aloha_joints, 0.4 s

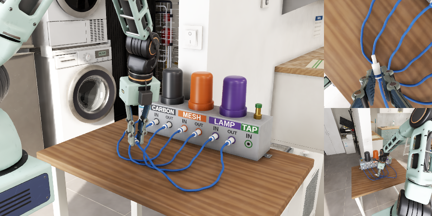R joints 41 30 39 121 -15 32 -56, 457 -5 842, 8 18 -98, 89 -46 -1, 14. Torso joints 299. Base. Camera -244 -599 1209, 78 56 -29, 58 -81 0
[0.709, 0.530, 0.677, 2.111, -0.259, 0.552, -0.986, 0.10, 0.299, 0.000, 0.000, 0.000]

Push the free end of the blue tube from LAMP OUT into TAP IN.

[0.727, 0.596, 0.530, 1.917, -0.209, 0.600, -0.825, 0.00, 0.299, 0.000, 0.000, 0.000]
